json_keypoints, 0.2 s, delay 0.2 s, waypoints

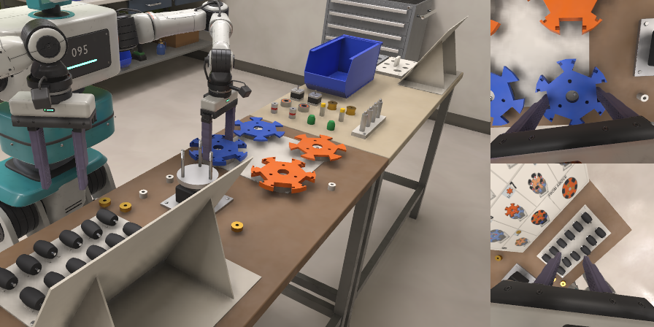R 369 -266 1053, 0 0 -100, -84 -54 0, 55. L 362 283 894, 0 0 -100, 4 -100 0, 115. Base. Camera 1008 -764 1520, -41 78 -48, 87 49 6
{"right": {"points": [369.3, -265.4, 1172.8, 400.9, -245.6, 1052.7, 338.0, -285.9, 1052.8]}, "left": {"points": [361.7, 282.5, 1014.4, 364.4, 215.5, 894.2, 359.0, 350.2, 894.6]}, "base": [0.0, 0.0, 0.000]}

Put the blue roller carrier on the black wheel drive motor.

{"right": {"points": [370.0, -266.3, 1172.4, 400.8, -245.6, 1052.4, 338.1, -286.2, 1052.5]}, "left": {"points": [366.6, 268.0, 1050.7, 369.1, 205.8, 930.6, 364.2, 330.7, 930.9]}, "base": [0.3, 0.1, 0.000]}
